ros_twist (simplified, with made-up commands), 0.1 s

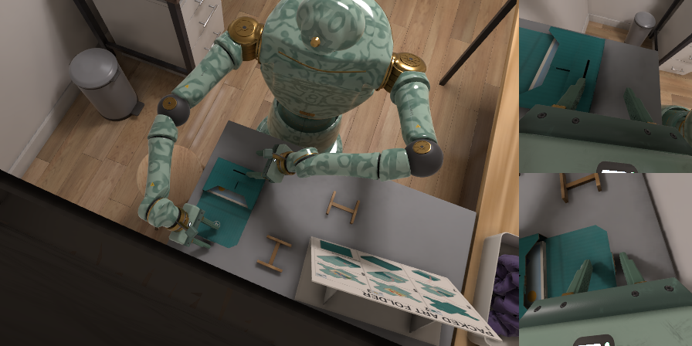R 710 -197 17, 4 63 -78, 99 -12 -5, 51. L 454 -122 40, -7 -73 -68, -99 12 -4, 70. Base. Camera 850 -17 1075, -33 -8 -94, -26 97 1

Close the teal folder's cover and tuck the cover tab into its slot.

right_twist: {linear: {x: -0.039, y: -0.001, z: -0.001}, angular: {x: 0.00, y: 0.00, z: -0.04}}
right_gripper: {position: 0.050}
left_twist: {linear: {x: 0.000, y: 0.000, z: 0.000}, angular: {x: 0.00, y: 0.00, z: 0.00}}
left_gripper: {position: 0.070}
cmd_vel: {linear: {x: 0.000, y: 0.000}, angular: {z: 0.00}}
